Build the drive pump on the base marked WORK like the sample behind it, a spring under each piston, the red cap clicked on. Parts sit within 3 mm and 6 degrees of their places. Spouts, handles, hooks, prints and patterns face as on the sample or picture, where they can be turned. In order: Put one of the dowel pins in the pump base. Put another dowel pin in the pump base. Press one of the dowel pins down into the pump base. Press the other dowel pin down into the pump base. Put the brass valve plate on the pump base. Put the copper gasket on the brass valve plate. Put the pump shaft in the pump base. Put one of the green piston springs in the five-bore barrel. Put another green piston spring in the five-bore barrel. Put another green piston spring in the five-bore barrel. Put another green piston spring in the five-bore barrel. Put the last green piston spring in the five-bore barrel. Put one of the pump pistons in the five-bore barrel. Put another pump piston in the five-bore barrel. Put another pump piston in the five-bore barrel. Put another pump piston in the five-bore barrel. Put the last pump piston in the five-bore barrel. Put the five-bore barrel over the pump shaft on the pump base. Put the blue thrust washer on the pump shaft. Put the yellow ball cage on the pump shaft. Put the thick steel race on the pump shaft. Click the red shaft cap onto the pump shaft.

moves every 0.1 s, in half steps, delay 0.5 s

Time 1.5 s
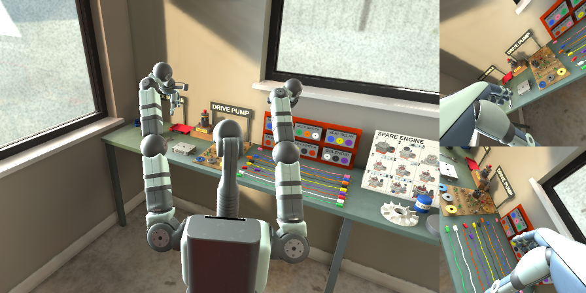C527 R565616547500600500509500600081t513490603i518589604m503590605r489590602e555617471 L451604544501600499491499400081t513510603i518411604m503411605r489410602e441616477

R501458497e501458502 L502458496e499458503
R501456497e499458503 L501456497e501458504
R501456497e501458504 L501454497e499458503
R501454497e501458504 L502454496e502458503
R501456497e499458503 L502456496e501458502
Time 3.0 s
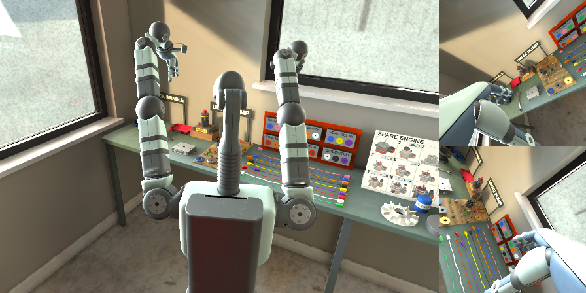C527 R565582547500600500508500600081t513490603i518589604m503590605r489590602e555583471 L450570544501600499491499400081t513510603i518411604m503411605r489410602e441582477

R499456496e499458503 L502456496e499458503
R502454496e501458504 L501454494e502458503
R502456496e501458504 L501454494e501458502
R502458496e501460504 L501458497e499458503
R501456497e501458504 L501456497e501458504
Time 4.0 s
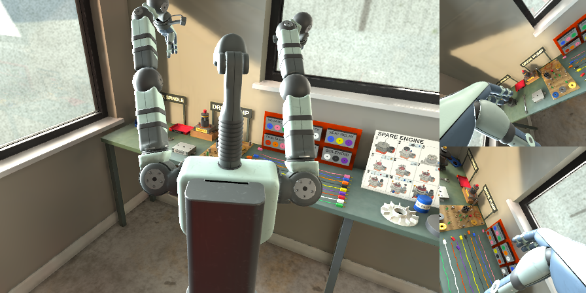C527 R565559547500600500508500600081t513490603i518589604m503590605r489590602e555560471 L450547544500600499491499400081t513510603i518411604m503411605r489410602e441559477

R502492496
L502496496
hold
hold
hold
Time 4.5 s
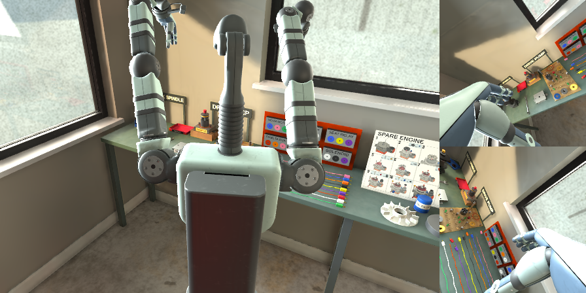C527 R565551547499600500509500600081t513490603i518589604m503590605r489590602e555549470 L450539544501600499491499400081t513510603i518411604m503411605r489410602e440548476

L501500494
L502504499500502500500
L503512505497508499500
L506522513494514499500e495506511
L506534520491520497500e494508512
L507546524488526496500e490512514
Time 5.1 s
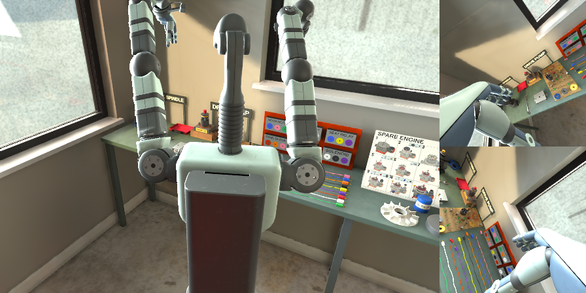C527 R565551547499600500508500600081t513490603i518589604m503590605r489590602e555549470 L450538544501600499491499400081t513510603i518411604m503411605r489410602e440547476

L509558530489532495500e486516519
L509568535488538494500e485516520
L512580538489542491500e483520521
L514590539492544491500e480522524
L516600537495544489500e480524524
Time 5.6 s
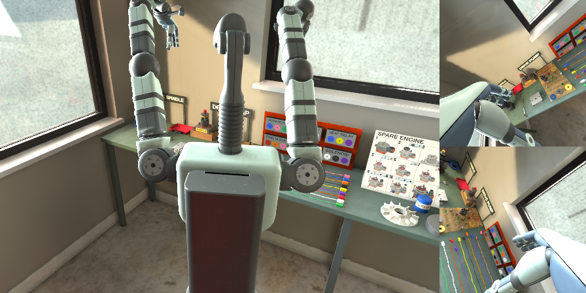C527 R565551547499600500509500600081t513490603i518589604m503590605r489590602e555548470 L451543546501600496482496402081t513510603i518411604m503411605r489410602e439548478

L516608537497546488500e478526525
L515618533499544488500e477530526
L518622526505544489500e477532526
L517630518508542490500e475534524
L517632510509540492500e476534521
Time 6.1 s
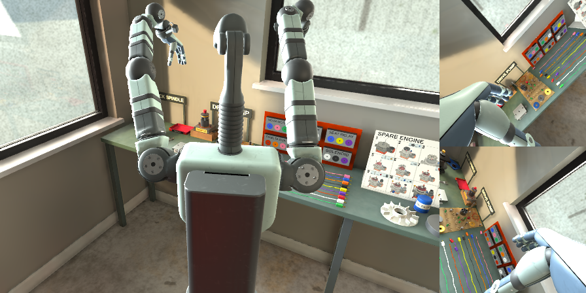C527 R565551547500600500508500600081t513490603i518589604m503590605r489590602e555548470 L454562556504599484450488414081t513510603i518411604m503411605r489410602e434552482

L517632500510538493500e476534521
L518630490512538497500e476534519
L516626481512536499500e478534518
L514620474513534501500e480532516
L512612468513534501500e481532515
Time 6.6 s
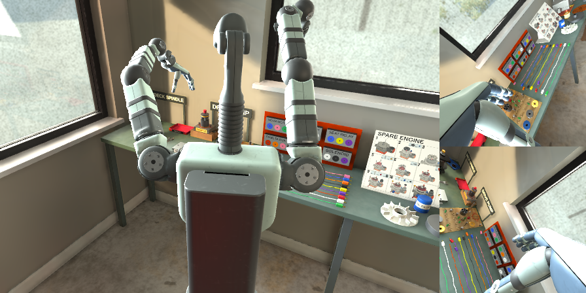C527 R565551547499600500509500600081t513490603i518589604m503590605r489590602e555548470 L458593564507598482420495440081t513510603i518411604m503411605r489410602e428559487

L511598463511532502500e482530512
L510586462512530504500e485526510
L508574463511526505500e487522509
L508560465509522503500e491520508
L506548469507520503500e493518507
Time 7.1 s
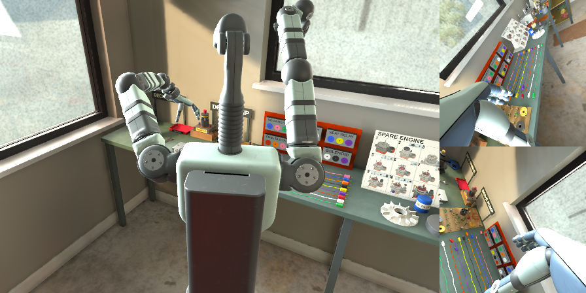C527 R565550547500600500508500600081t513490603i518589604m503590605r489590602e555548470 L462627562506599489405502469081t513510603i518411604m503411605r489410602e422567491

L503536476505516504500e495514506
L503520483504510502500
L503508491
R501500494 L501502494
hold
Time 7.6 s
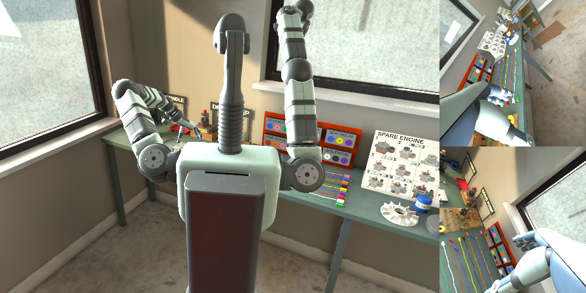C527 R565550547499600500509500600081t513490603i518589604m503590605r489590602e555548470 L463649554501600497400501494081t513510603i518411604m503411605r489410602e417573492

hold
hold
hold
L502496496
L504496495
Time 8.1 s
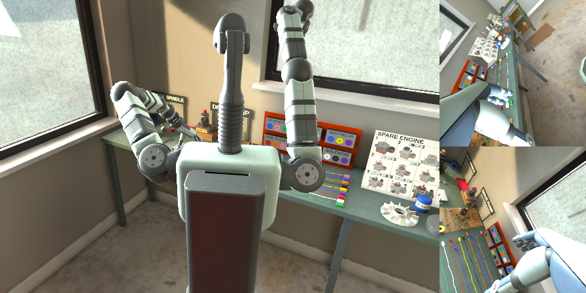C527 R565551547500600500509500600081t513490603i518589604m503590605r489590602e555548470 L464655550500600500400500502081t513510603i518411604m503411605r489410602e416574493

L504496495
hold
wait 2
R503502498
R510508500498498501500
R519524504494494502500
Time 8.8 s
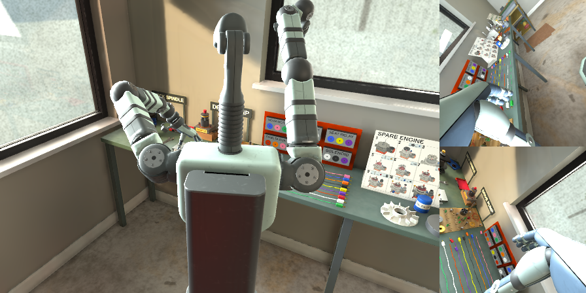C527 R565550547500600500508500600081t513490603i518589604m503590605r489590602e555548470 L464654550500600500400500502081t513510603i518411604m503411605r489410602e416574493

R533542509489488502500e531504506
R542560515488484503500e544504504
R546576517486478505500e557508505
R543590517486470505500e565512506
R535600515488464508500e576516504
R522608511492458510500e584520503
R507610507497456514500e589528499
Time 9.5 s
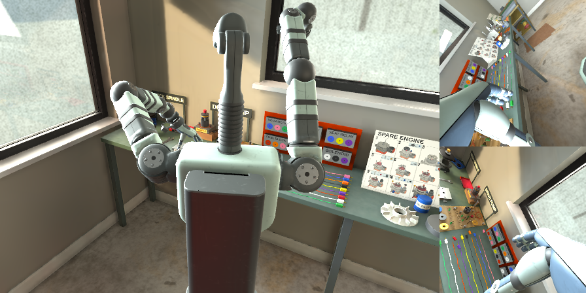C527 R568555548499600496504504600081t513490603i518589604m503590605r489590602e558548471 L464654550500600500400500502081t513510603i518411604m503411605r489410602e416574493

R496610505505456514500e591534495
R489608502511462512500
R489614498513472508500
R493622497514486503500
R501634494512500497500
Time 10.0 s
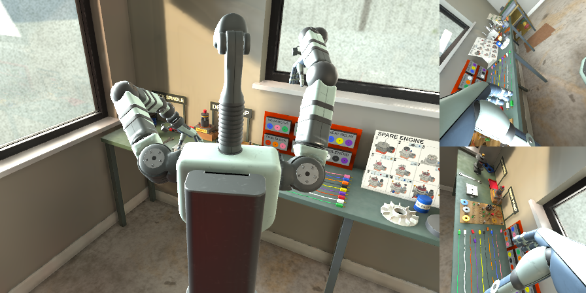C527 R577579553496599485476514596081t513490603i518589604m503590605r489590602e576551471 L464654550500600500400500502081t513510603i518411604m503411605r489410602e416574492

R509642489507512493500
R515642480506518491500
R516632470506520491500
R513618462504520492500e527528496
R508600458503518493500
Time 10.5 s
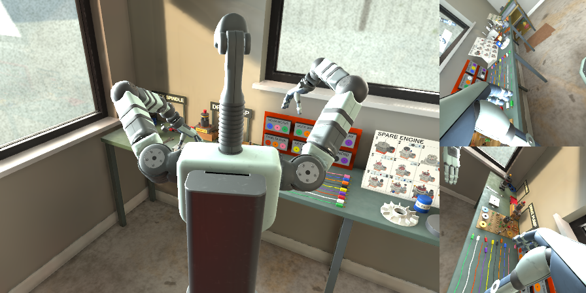C527 R575609555492599491449504586081t513490603i518589604m503590605r489590602e598561468 L464654550500600500400500502081t513510603i518411604m503411605r489410602e416574492

R502584457504516495500
R500568461505514497500
R499554464503512498500
R498540470502508499500
R498524480502506499500
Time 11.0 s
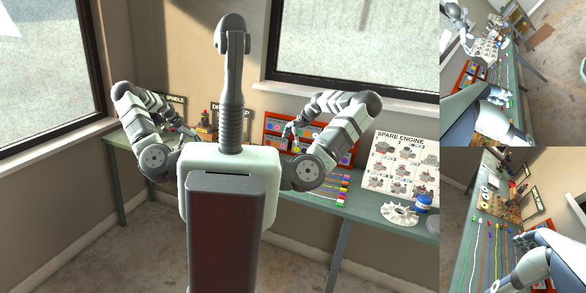C527 R578644550498600497462502592081t513490603i518589604m503590605r489590602e610571466 L464654550500600500400500502081t513510603i518411604m503411605r489410602e416574492

R498512487
hold
hold
hold
hold
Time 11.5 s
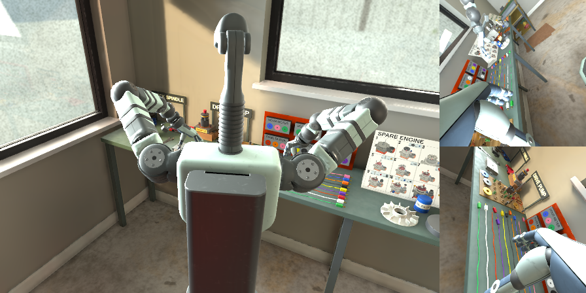C527 R578661541500600500473500596081t513490603i518589604m503590605r489590602e614576464 L464654550500600500400500502081t513510603i518411604m503411605r489410602e416574493

hold
R499496498
hold
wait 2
B501501500
B503504499
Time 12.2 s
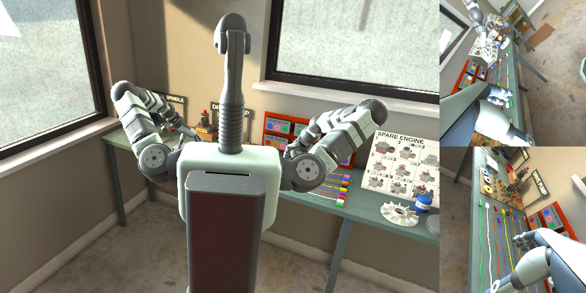C527 R578663539500600500474500597081t513490603i518589604m503590605r489590602e614576464 L464654550500600500400500502081t513510603i518411604m503411605r489410602e416574493

B506508497
B510514494
B515519493
R494498499 B519524491
B522529490
B526534487
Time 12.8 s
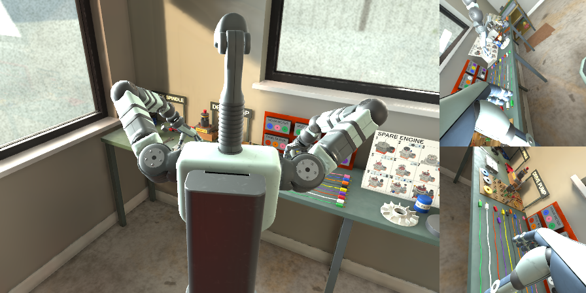C527 R578662540500600500475500597081t513490603i518589604m503590605r489590602e614576465 L464654551500600500400500502081t513510603i518411604m503411605r489410602e415574493

B530538486
B532541484
B535545483
B538548482
B541551481
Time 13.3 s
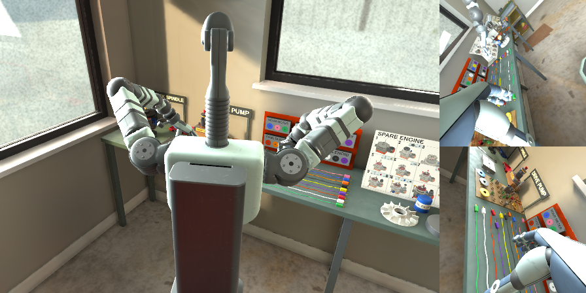C527 R571662548500600500478500597081t513490603i518589604m503590605r489590602e605576470 L457654562500600500400500505081t513510603i518411604m503411605r489410602e408574505

B542554480
B544556479
B546558478
B546559478
B547560477
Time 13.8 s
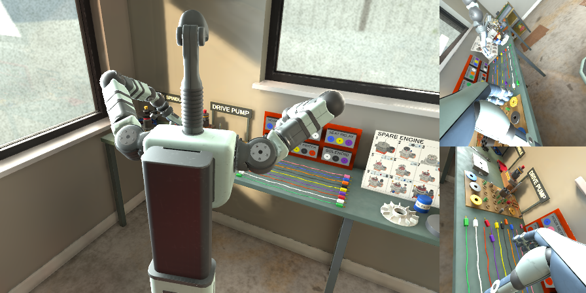C527 R557662564500600500484500599081t513490603i518589604m503590605r489590602e588576484 L445654585500600500401500511081t513510603i518411604m503411605r489410602e393574530

B547560477
B548560477
B547559478
B547559478
B546558478
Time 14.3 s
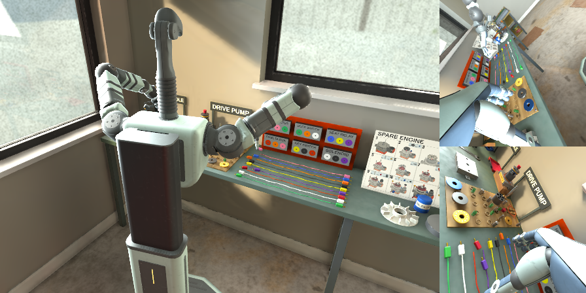C527 R542662586500600500491500600081t513490603i518589604m503590605r489590602e567576503 L431654616500600500402500519081t513510603i518411604m503411605r489410602e375574564

B544556479
B542554480
B540551481
B537547482
B535544483
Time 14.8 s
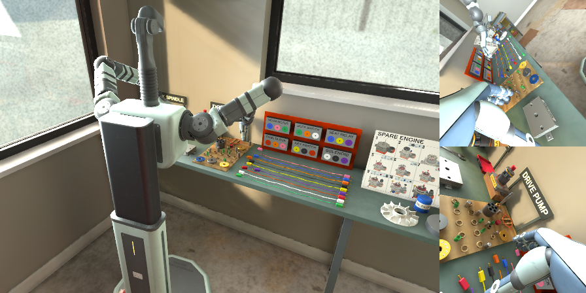C527 R527662610500600500499500600081t513490603i518589604m503590605r489590602e545576525 L420654649500600500404500527081t513510603i518411604m503411605r489410602e360574601

B531540485
B528537486
B525532488
B522528489
B518523491
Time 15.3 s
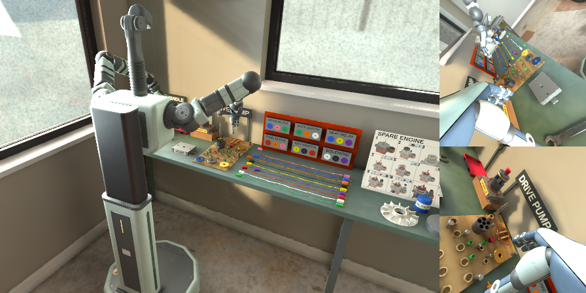C527 R516662632500600500506500600081t513490603i518589604m503590605r489590602e528576547 L411654678500600500406500533081t513510603i518411604m503411605r489410602e348574636

B514518493
B510513496
B506508498
hold
hold
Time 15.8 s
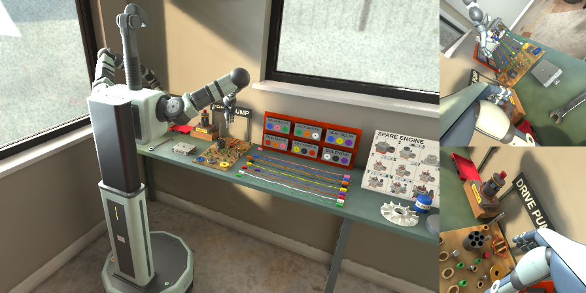C527 R510662646500600500511500599081t513490603i518589604m503590605r489590602e518576561 L408654697500600500407500538081t513510603i518411604m503411605r489410602e342574659

hold
hold
hold
hold
hold
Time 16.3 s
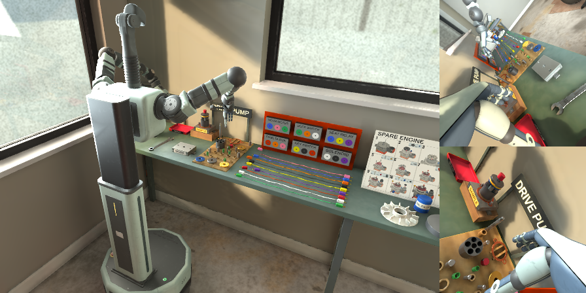C527 R508662650500600500512500599081t513490603i518589604m503590605r489590602e514576566 L406654702500600500408500539081t513510603i518411604m503411605r489410602e340574667

hold
hold
hold
hold
hold
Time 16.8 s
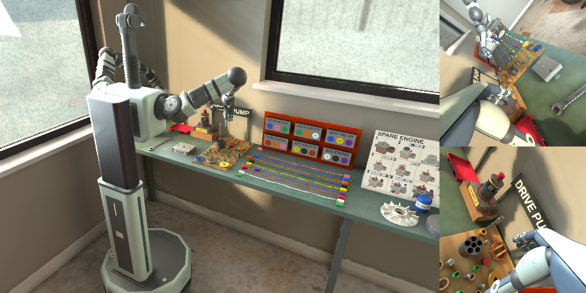C527 R509662650500600500512500599081t513490603i518589604m503590605r489590602e514576566 L407654702500600500408500539081t513510603i518411604m503411605r489410602e341574667

Ri501500500r500489501
Rm501500500r500467495
Ri502500500m502500500r501449473
Rr502457459
Rr502479461
Rr501496478
hold
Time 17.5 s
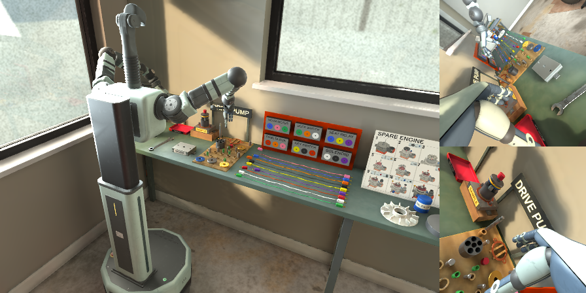C527 R509662650500600500512500599081t513490603i518589604m503590605r489583603e514576566 L407654702500600500408500539081t513510603i518411604m503411605r489410602e341574667

Rt500501500i500497501m500499500
R501514497500502500500t500504501i500493501m500496500r500500499
R502536496500506500500t500507501i500490501m500492500
R504566492500512500500t500509501i500490500m500490500
R506590491503518501500t500510501i500490500m500489500
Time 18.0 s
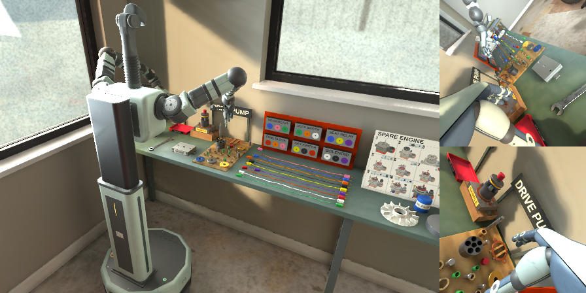C527 R509662650500600500512500599081t513489603i520589604m505590605r492534557e514576566 L407654702500600500408500539081t513510603i518411604m503411605r489410602e341574667

R506600491503520501500t500511500i500490500m500489500
R506596491503520501500t500511500i500489500m500489500
R504580492503516501500t500510500i500489500m500489500
R503564493503510501500t500510500i500489500m500489500
R501538494t500510500i500492500m500489500
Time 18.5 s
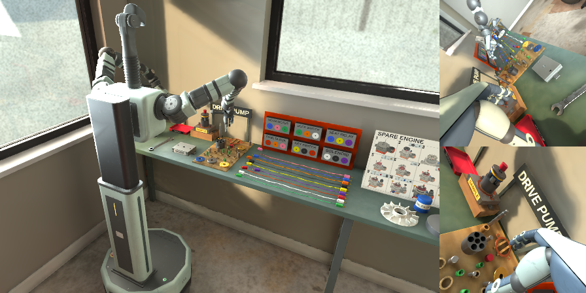C527 R509672649500600500518500598068t513498605i520577605m505580605r492534556e515579569 L407654702500600500408500539081t513510603i518411604m503411605r489410602e341574667

Rt500510500i500494500m500495500
R499500498t500509500i500496500m500495500
Rt500504500m500496500
Rt500503499i500497499m500498499
R500506500t500500499i500499500m500499500
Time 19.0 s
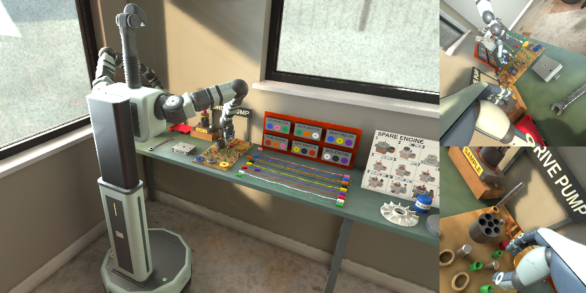C527 R511694648499600501532499595035t513514605i520560606m505563605r492534556e518592577 L407654702500600500408500539081t513510603i518411604m503411605r489410602e341574667

R500518500t500501500i500501500e501518509
R500524500i500501500m500499500e501522512
R499524498e499518513
R497518499m500499500e500518510
R499514498e498512511
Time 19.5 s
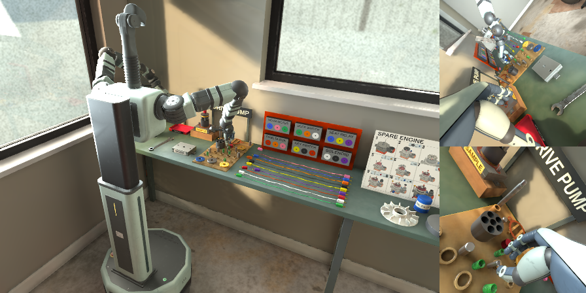C527 R511694648499600502532498595019t513523604i520554605m505556605r492534556e518593578 L407654702500600500408500539081t513510603i518411604m503411605r489410602e340574667

R499508498e498508508
Re499504506
R499500498
hold
Rt500501500m500499500
